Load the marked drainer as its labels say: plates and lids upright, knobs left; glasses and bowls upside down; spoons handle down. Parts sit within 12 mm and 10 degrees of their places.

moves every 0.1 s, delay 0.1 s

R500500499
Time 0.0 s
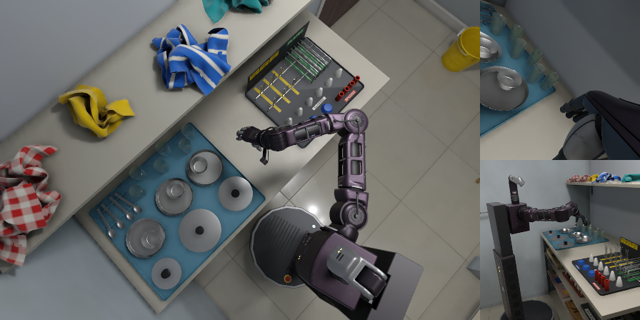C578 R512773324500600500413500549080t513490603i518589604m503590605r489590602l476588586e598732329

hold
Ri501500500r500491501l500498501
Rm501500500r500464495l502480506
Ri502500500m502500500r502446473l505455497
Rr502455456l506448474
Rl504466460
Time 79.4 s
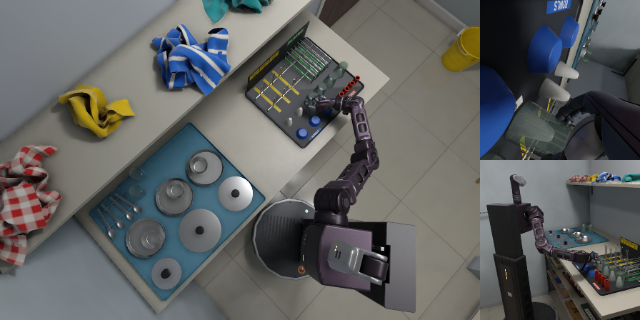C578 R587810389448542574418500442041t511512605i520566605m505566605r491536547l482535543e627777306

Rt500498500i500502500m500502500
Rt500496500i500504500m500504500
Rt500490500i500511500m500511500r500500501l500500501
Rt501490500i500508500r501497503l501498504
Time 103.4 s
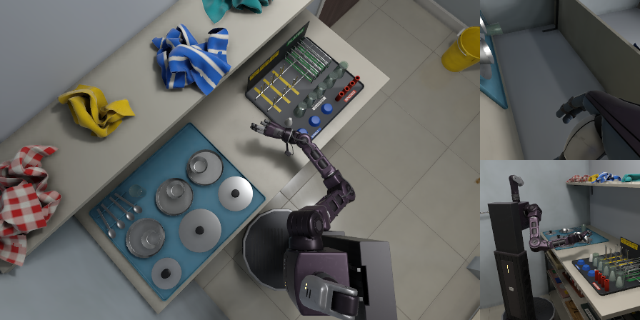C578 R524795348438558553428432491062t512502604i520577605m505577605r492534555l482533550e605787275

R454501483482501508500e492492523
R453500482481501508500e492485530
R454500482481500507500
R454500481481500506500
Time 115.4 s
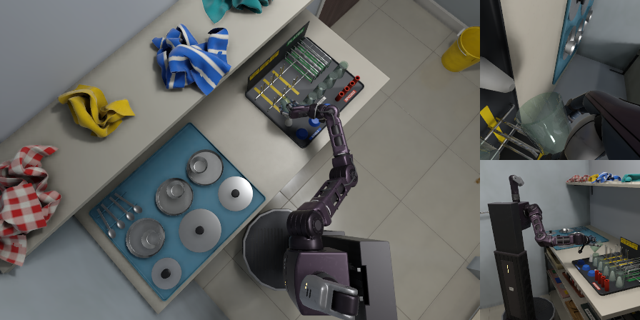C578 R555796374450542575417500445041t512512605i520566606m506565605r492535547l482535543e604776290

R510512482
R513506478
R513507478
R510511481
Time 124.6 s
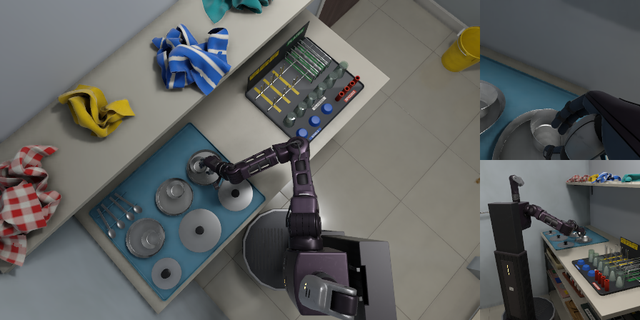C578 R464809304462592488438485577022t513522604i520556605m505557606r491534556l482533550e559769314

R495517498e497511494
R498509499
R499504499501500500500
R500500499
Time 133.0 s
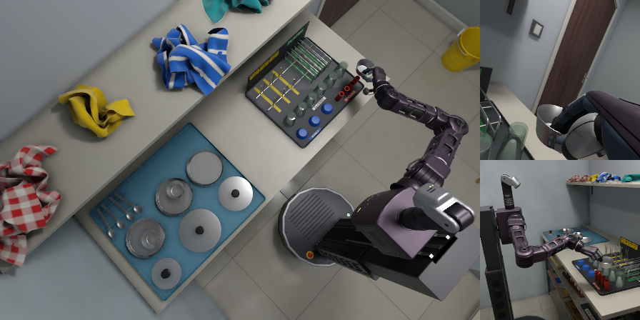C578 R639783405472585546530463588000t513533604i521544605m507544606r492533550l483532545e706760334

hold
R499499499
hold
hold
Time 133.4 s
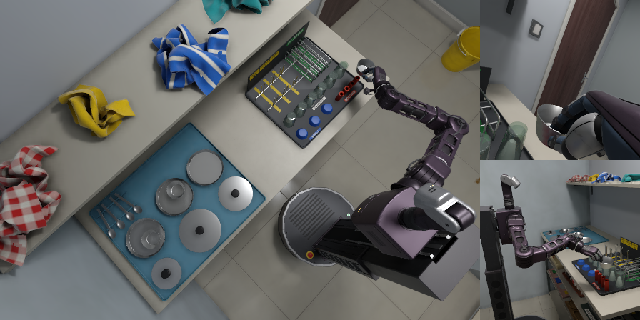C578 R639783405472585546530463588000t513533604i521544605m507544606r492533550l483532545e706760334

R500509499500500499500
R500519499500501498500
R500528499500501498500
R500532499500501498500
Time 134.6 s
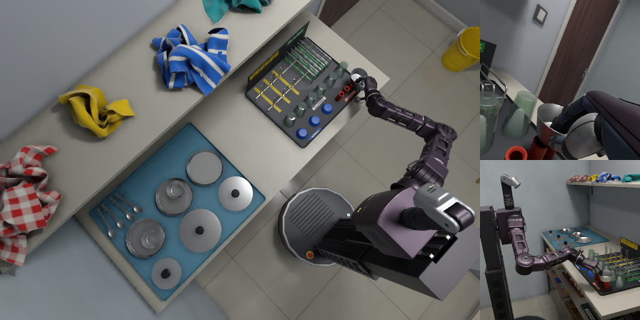C578 R640803405475585546530462587000t513533604i521544605m507544606r492533550l483532545e703772330

hold
Rt501510496i499496498m499494497l499500500
Rt500501500i500499500m500499500l500500501
Rt500498500i500502500m500502500l501500500
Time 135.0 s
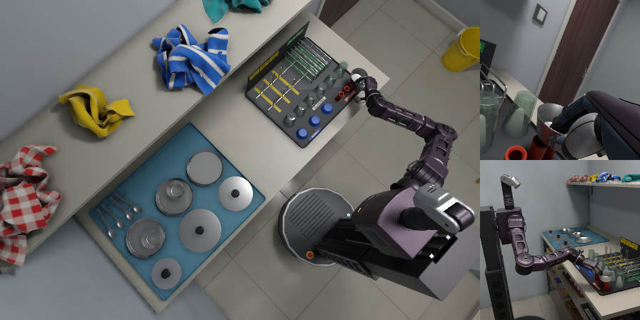C578 R640803405475585546530462587000t513533604i521545605m507544606r492533550l483532545e703772330

Rt500496500i500504500m500504500l501500500
Rt500490500i500511500m501513499r500500501l500500501
Rt500476499i501523500m500521498r500500502l500500503
Rt500479500i500522500m499521499l500500502
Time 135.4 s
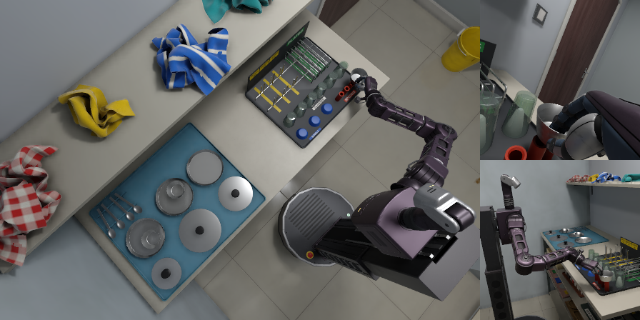C578 R640803405475585546530462587004t513530604i521547605m508547606r492533550l483532545e703772330

Rt499485500i499515500m498515500r500500502
Rm498507500r500500502l500500501
hold
Rm499500500r500500502l500500501
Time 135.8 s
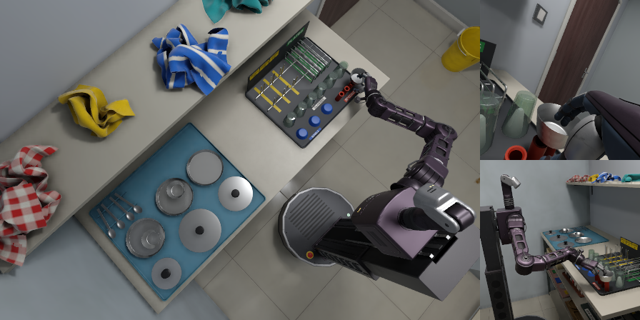C578 R640803405475585546530462587049t513508604i520570605m506571605r492533553l482532548e703772330

hold
R501494498l500501501
R503485494r500501501
R508481493501499503500
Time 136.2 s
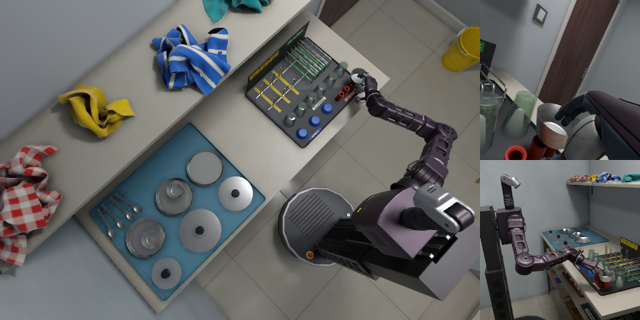C578 R640802405475585546530462587050t512508604i520571605m506571605r492533554l482532549e703771330

R513483496501497509500l500500501
R517487500501496514500
R519492503502495516500
R521495505502494518500e517505472
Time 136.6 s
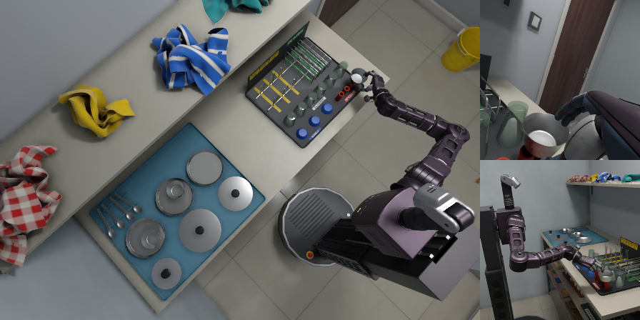C578 R645796403465582545531465588050t512508604i520571605m506571605r492534555l482533550e710765327

R521497506502494518500e514508473
R520498506503495518500e510508477
R518499505503495518500e507509480
R515502504503494519500
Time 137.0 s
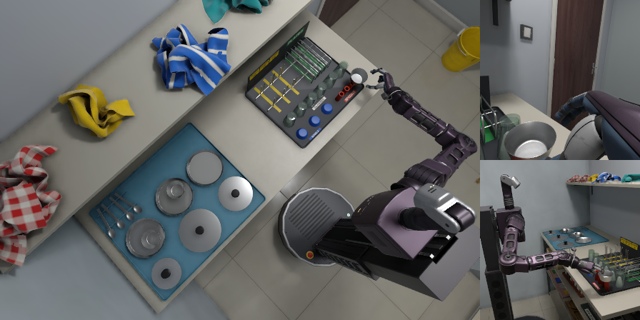C578 R651794405445571544532470590050t512508604i520571605m506571605r492534555l482532550e716767317

R510506503503494519500
R505509502502494519500
R503510502502494519500
R503510502502494519500
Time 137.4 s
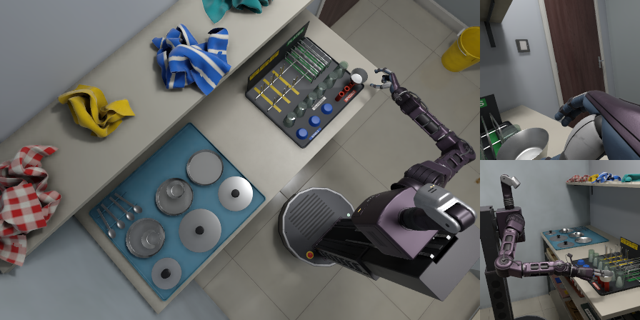C578 R657795407423550540532476592050t512508604i520571605m506571605r492534555l482532550e717772311

R503510502503494518500
R502510501502494518500
R502510501502495518500
R502510501502495518500
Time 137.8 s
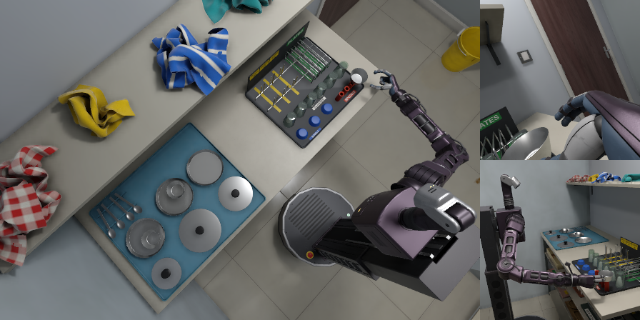C578 R658799408410527534530481594050t512508604i520571605m506571605r492534555l482532550e714777311

R502509501502495516500
R502507501502496513500
R501505501501497510500
R500503500501498506500
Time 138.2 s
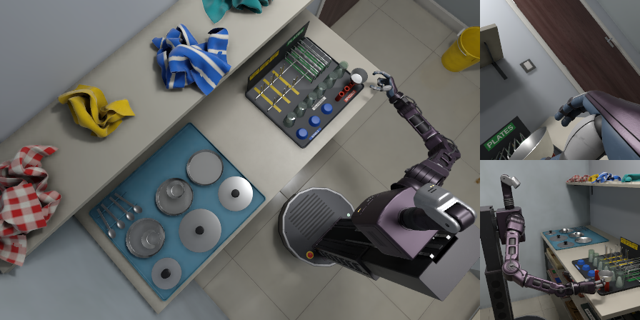C578 R659802409404506529528485595050t512508604i520571605m506571605r492534555l482532550e709780314

hold
R499500499
hold
hold
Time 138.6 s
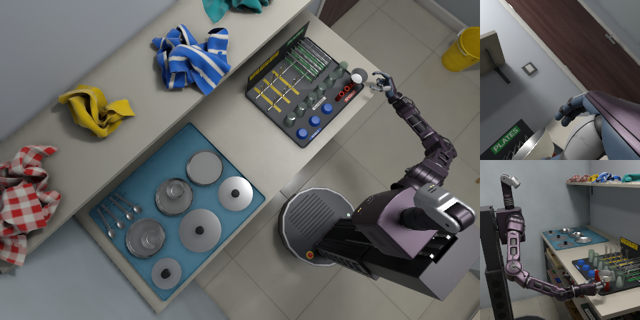C578 R659803409404500527527486595050t512508604i520571605m506571605r492534555l482532550e707782315

Ri500501500
Rt500496501i499505501m500503501r499500503l500500501
Rt500489501i499512501m499509501r499501522l501498512
Rt500485499i498516499m498515500r498522543l499508532
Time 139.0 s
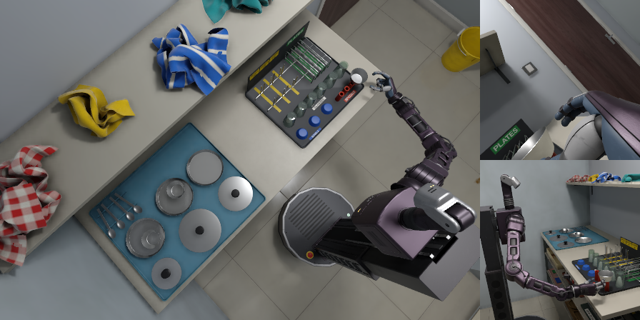C578 R659803409404500527527486595052t512507605i520572606m506571605r492534556l482532550e707782315

Rt501486498i498511498m498516499r496547543l495535539
Ri499507498r499554525l493553525
Rr500532507l494543508
Rr501515498l498527494
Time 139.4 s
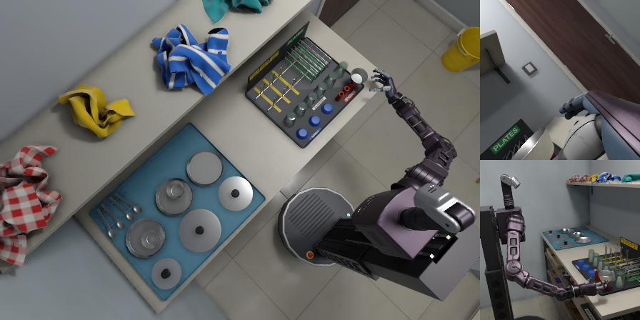C578 R659803409404500527527486595080t513491604i518587605m504588605r489573604l478561592e707782315

Rr500507499l500510495
R494501501r500506499l501506497
R486503503
R479504504
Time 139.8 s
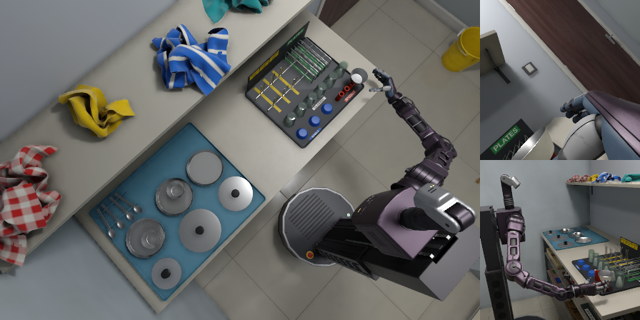C578 R659803409404500527527486595080t513490603i518590604m503589605r489588602l476585587e707782316

R476503505
R476501506
R477500506
R480499505
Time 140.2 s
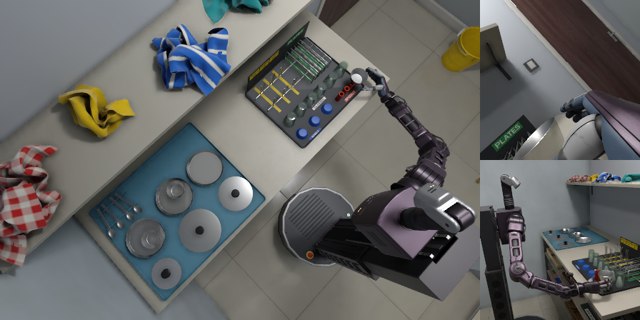C578 R651804411404500527527486595080t513489603i518590604m503590605r490590602l477587586e702785318

R482499504
R487499502
R493500501
hold
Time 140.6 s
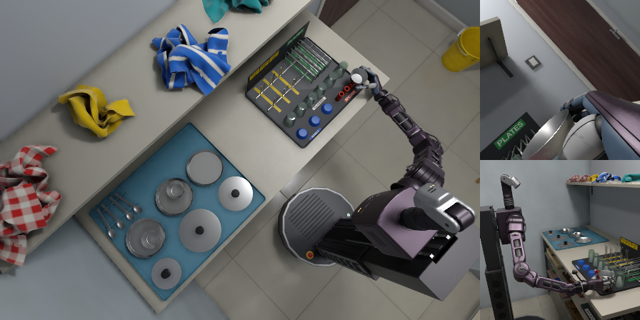C578 R643804413404500527527486595080t513489603i518590604m503590605r490590602l477587586e699787320

hold
hold
Rt502516501m500487500
Rt502517501m500482501
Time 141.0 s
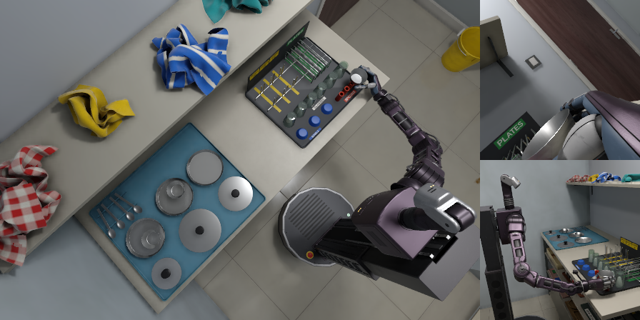C578 R643804413404500527527486595080t513489603i518590604m503590605r490590602l477587586e698787320

Rm500482500
Rt501508499m500485500
Rt501511499m500484498
Rt501515499m500483497
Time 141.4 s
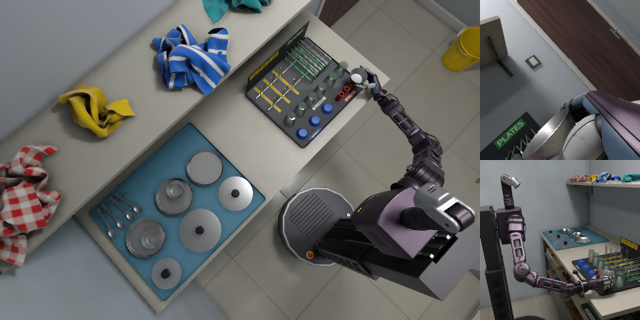C578 R643804413404500527527486595068t516502604i518590604m503576606r490590602l477587586e698787320

Rt500518499
Rt499518499
Rt498518500
Rt497517501
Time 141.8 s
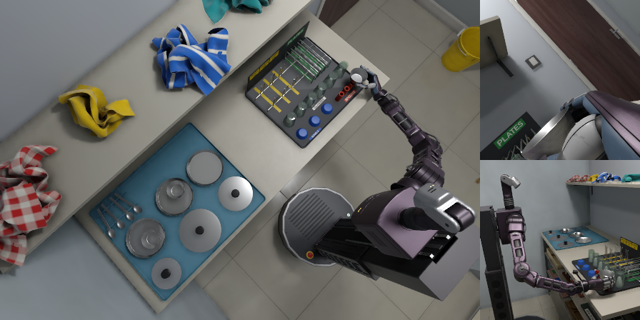C578 R643804413404500527527486595067t518504604i518590604m502576606r490590602l477587586e698787320

hold
Rt496504499
Rt496504499
R501494498t496505499
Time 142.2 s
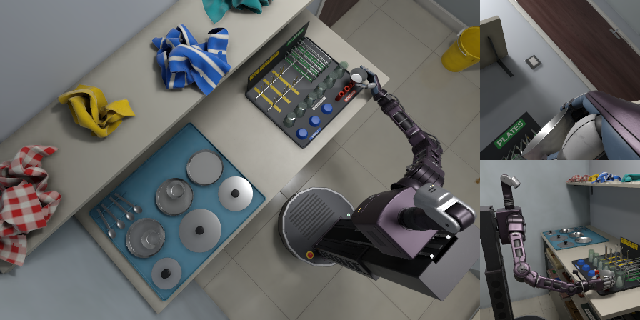C578 R643804413404500527527486595067t517502605i518590604m502575606r490590602l477587586e698787320

R503484497501499500500t497511499
R502477494504498498500t497514500
R497478491509496495500t498518500
R492483490513494493500
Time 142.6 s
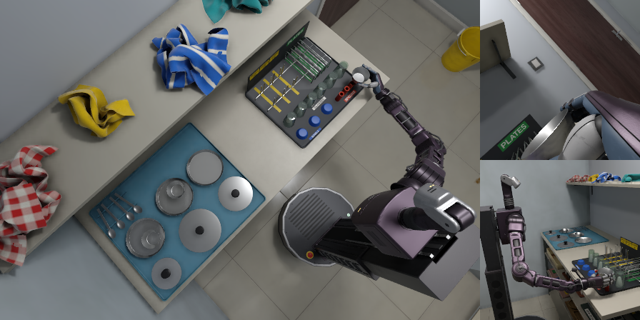C578 R644799412403501526525484595068t515501604i518590604m502574605r490590602l477587586e701785319

R489489489516493491500
R488492489517493491500
R488493489517493491500
R489493490517493491500
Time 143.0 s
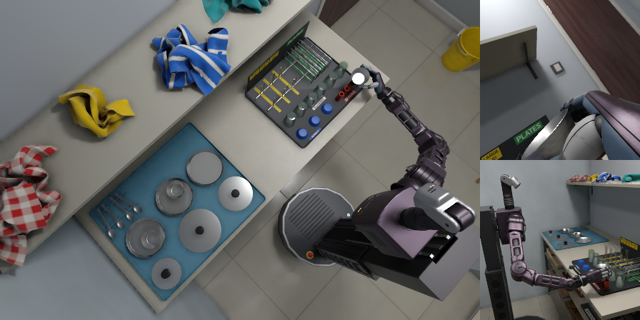C578 R640794408402507518514462592068t514501604i518590604m502574605r490590602l477587586e702784320

R488494489517493491500e496502503
R488494489517494492500e495502503
R488494489517494492500e496500504
R489494489517493492500
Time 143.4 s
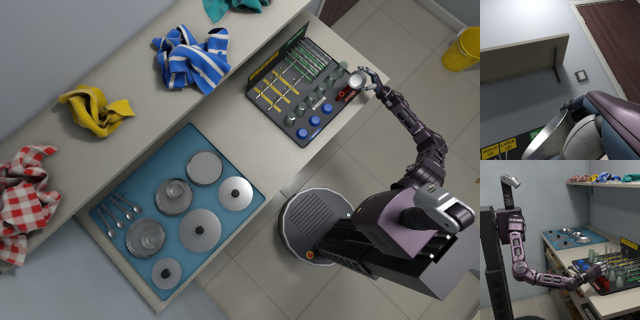C578 R636793404402514512502443582068t514501604i518590604m502574605r490590602l477587586e701784321

R489495489517493492500
R489495490517493492500
R489495490517494492500
R489495490518494492500
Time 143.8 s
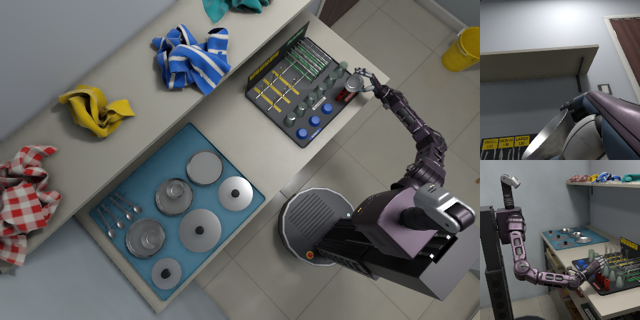C578 R632791400403524508487424564068t514501604i518590604m502574605r490590602l477587586e700783323

R489495490518493492500
R489495490517493492500
R489495491517493493500
R489496491517494493500
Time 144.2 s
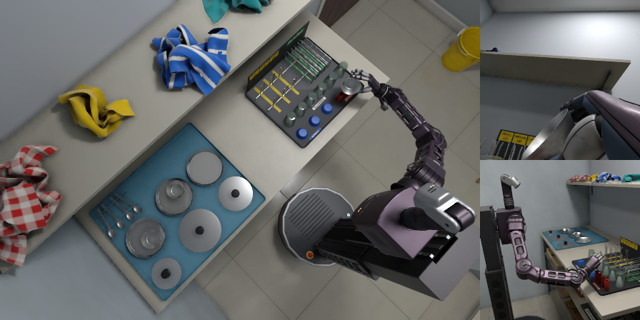C578 R628789396406532506473413542068t514501604i518590604m502574605r490590602l477587586e699781326

R490497491517494493500
R491497491518493493500
R491497492518493493500
R490497492517493493500
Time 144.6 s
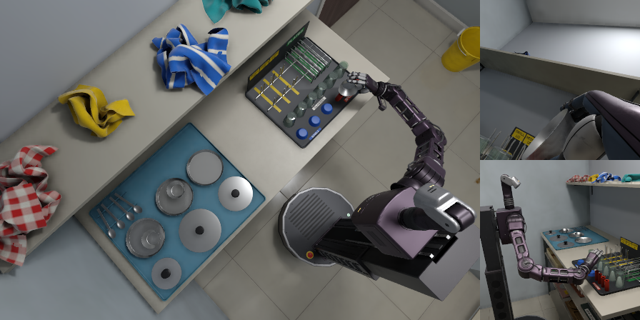C578 R624788392409540507462409517068t514501604i518590604m502574605r490590602l477587586e698779329

R490498492517494493500
R490498492518493493500
R491498493518493493500
R491499493518493493500
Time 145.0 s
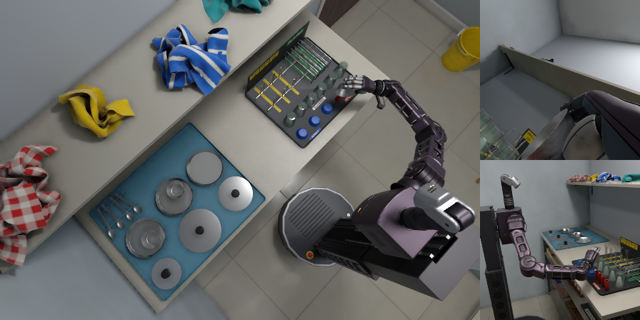C578 R620788390412547509453412491068t514501604i518590604m502574605r490590602l477587586e697777332

R491499494517493493500
R492499494517493493500
R492500494517493494500
R492500494518493494500
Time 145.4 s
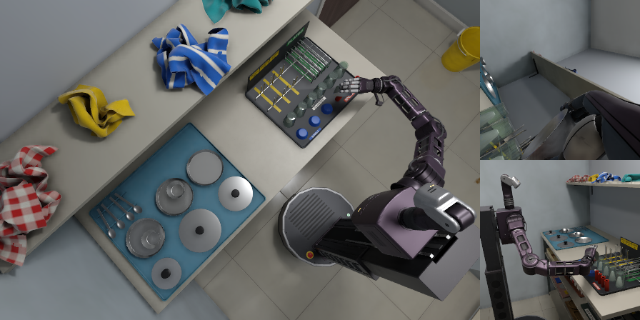C578 R617788388416552513447422466068t514501604i518590604m502574605r490590602l477587586e696774335

R492501494518493494500
R492500495518493494500
R492501495517493493500
R492501496517493493500
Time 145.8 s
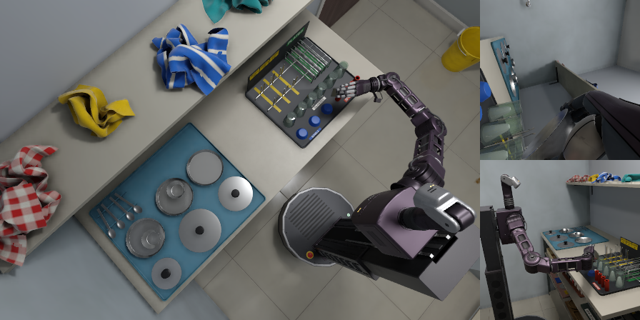C578 R614789386419555518446438443068t514501604i518590604m502574605r490590602l477587586e694772337

R492501495517492494500
R492501496517492494500
R493502496517492493500
R493502497517492493500
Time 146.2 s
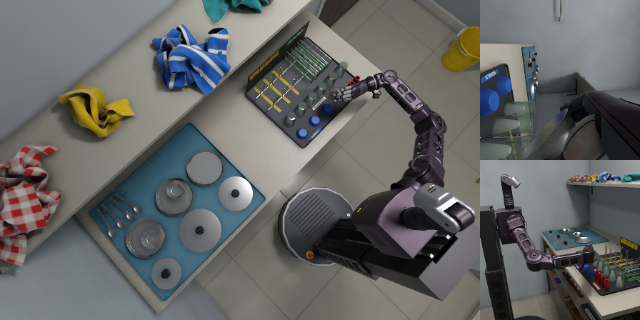C578 R611789385421557522448456427068t514501604i518590604m502574605r490590602l477587586e693770339

R493502497517492494500
R493502497517492494500
R493503496518492493500e496499503
R493503497517493494500
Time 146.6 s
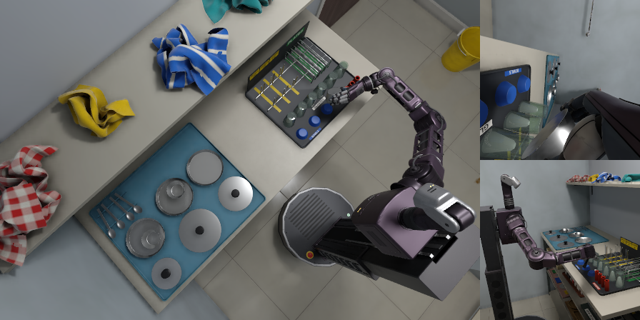C578 R608791384424558528455483413068t514501604i518590604m502574605r490590602l477587586e691768342

R494502497515493494500
R495501498512494495500
R496501498509496496500
R498501498505498498500
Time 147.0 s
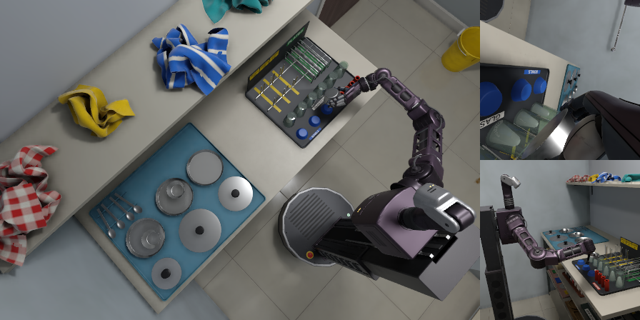C578 R606792384425558533463505407068t514501604i518590604m502574605r490590602l477587586e690767343

R499500499502499499500
hold
R499499499
hold
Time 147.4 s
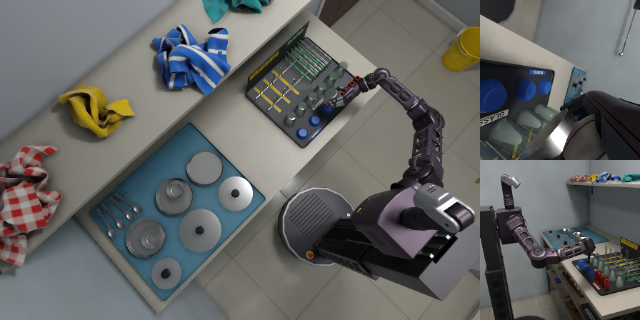C578 R606792384426557534465510407068t514501604i518590604m502574605r490590602l477587586e689767343

hold
hold
R501509498
R502519498499501501500
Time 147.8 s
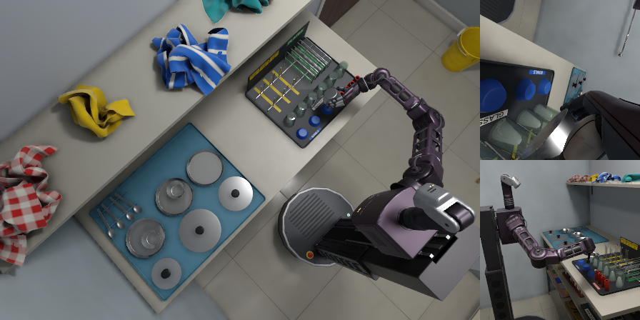C578 R606792383426558534465510407068t514501604i518590604m502574605r490590602l477587586e689767343

R502529497
R502534497498502501500
R501534497
R501530498
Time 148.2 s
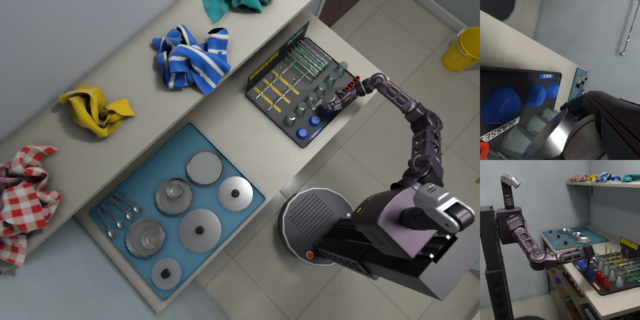C578 R607803383425557534464508407068t514501604i518590604m502574605r490590602l477587586e689771341

R501527499
R502524498
R504518497
R508513495
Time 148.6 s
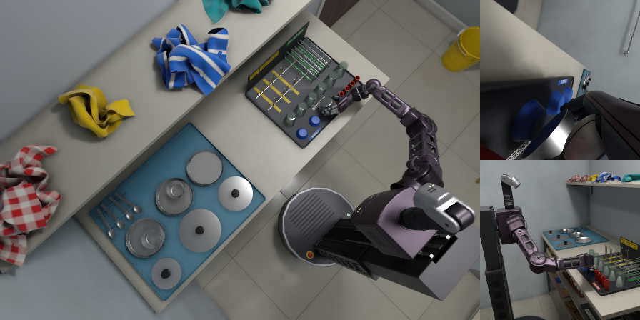C578 R607813383426557534463507407068t514501604i518590604m502574605r490590602l477587586e687776339

R508509495
R507508496
R504505498
hold
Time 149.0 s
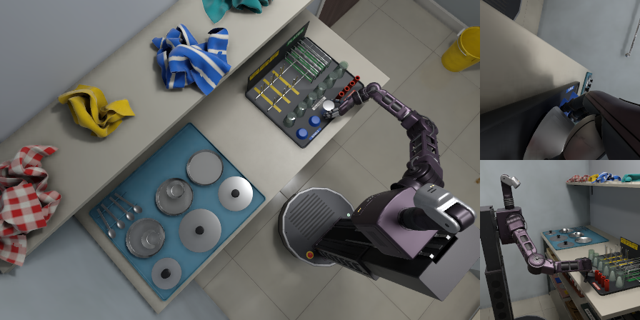C578 R610819381425557534463508407067t514502605i518590604m502574605r490590602l477587586e689777337

hold
hold
Rt500503500m501492499
Rt501500500m500499500l500501500
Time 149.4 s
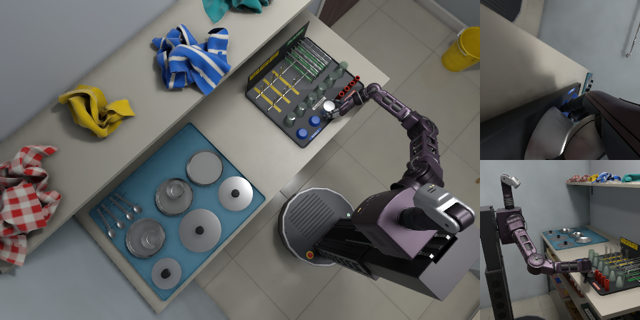C578 R611819381426557535463508407067t512502604i518590604m502574605r490590602l477587586e689777337

Rt500498500m500502500
Rt500496500m500504500
Rt500488498m500514500
Rm501514500
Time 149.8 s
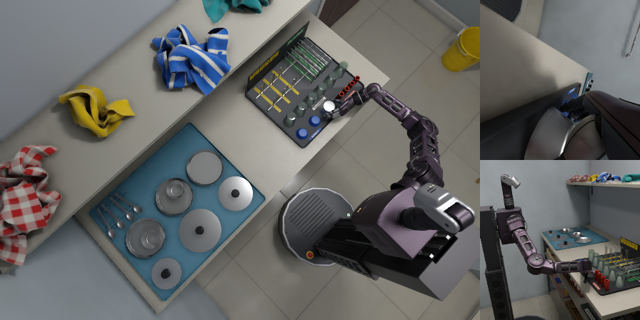C578 R611819381426557535463508407071t512499604i518590604m502576605r490590602l476588586e689777337

Rt501494499m501509499
hold
Rt500501501i500499501m501500500r500499500l500499500
hold
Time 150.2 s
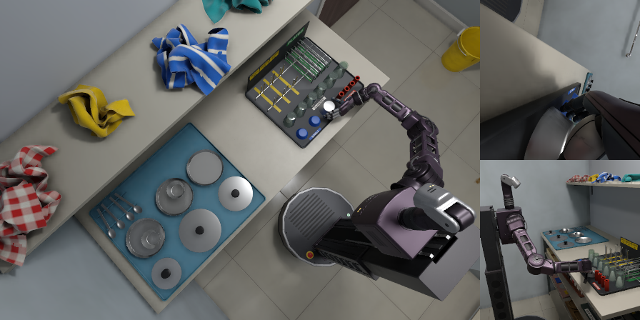C578 R611819381426557535463508407080t513489603i518590604m503589605r490590602l476588586e689777337

hold
hold
hold
hold
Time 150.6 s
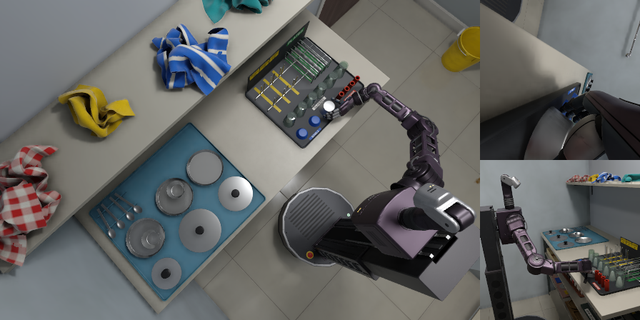C578 R611819381426557534463508407080t512490603i518588604m503589605r490589602l476587586e689777337

hold
hold
R501495498
R504488496
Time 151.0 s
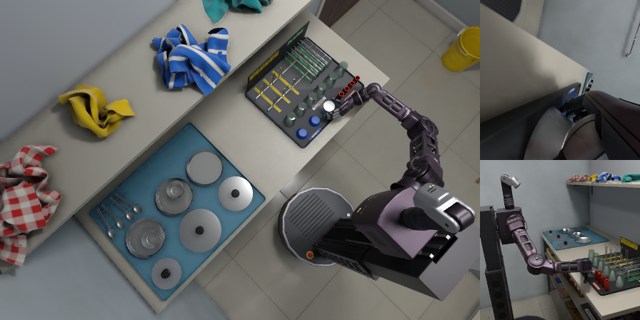C578 R611819381426557534463508407080t512490603i518588604m503589605r490589602l476587586e689777337

R508478495
R510469494
R510464494
R507464495
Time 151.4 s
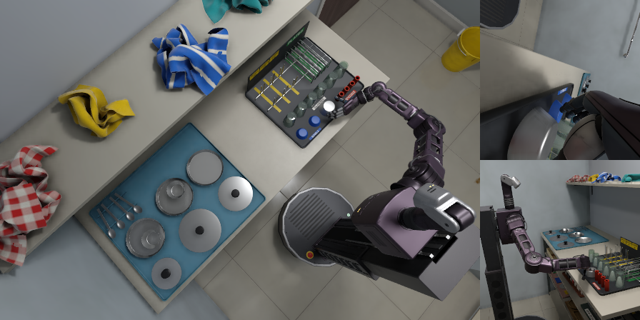C578 R614812380426557535463508408080t512490603i518588604m503589605r490589602l476587586e695772337

R504469497
R503476498
R502485498
R500493499
